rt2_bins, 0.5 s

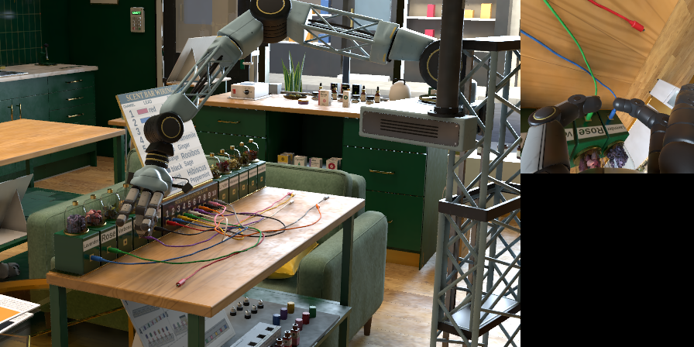R 492 701 972, -15 40 -90, -57 71 41, 17, tips 0 -21 158, 30 122 159, 0 19 160, -30 123 159. Base. Camera -1015 1937 1569, 65 -73 -22, -74 -67 2

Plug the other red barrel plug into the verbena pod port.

0 97 127 133 117 110 195 226 128 128 128 128 128 128 128 128 128 128 128 128 128 128 128
